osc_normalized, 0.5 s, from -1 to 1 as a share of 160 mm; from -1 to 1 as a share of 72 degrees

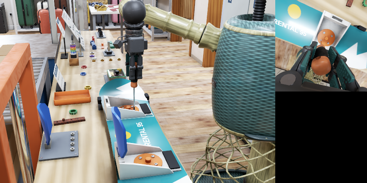R 556 128 218, 0 0 -100, 28 -96 0, 30. Base. Camera 570 1203 600, -2 -92 -39, -100 2 0

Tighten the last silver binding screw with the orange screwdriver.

[-0.006, 0.005, -0.001, 0.000, -0.002, -0.783, 0.62, 0.000, 0.000, 0.000]
